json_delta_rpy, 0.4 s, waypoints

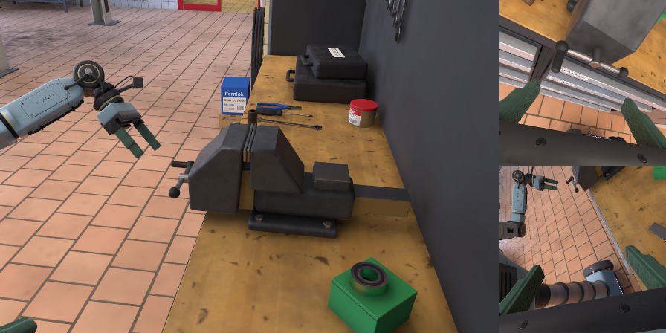R 374 -73 1276, -15 75 -64, 91 -14 -38, 110. L 227 608 997, 68 -24 -69, 1 -94 34, 110. Camera 572 -204 1449, -10 86 -51, 99 13 2

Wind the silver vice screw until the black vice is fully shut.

{"right": {"position": {"x": 0.2, "y": 0.2, "z": 0.2}}, "left": {"position": {"x": -20.1, "y": -31.8, "z": 15.0}, "rotation": {"roll": -0.4, "pitch": -0.1, "yaw": -0.4}}}
